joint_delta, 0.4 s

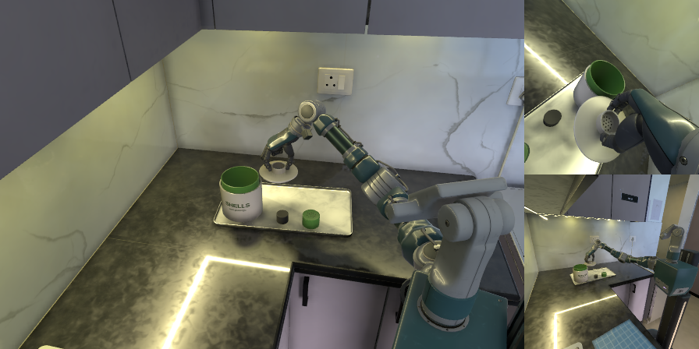R joints 74 59 -31 56 77 -90 -36, 599 -502 157, 0 0 -100, 91 42 0, 42, tips 15 19 124, 24 76 125, 6 76 125, -10 41 56, -22 42 51. Torso joints 604. Base. Camera 111 495 884, 40 -72 -56, -88 -47 -3

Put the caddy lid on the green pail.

R587411461478397505640485t502520496i499489498m500489497r500501500l501499500 B500500500
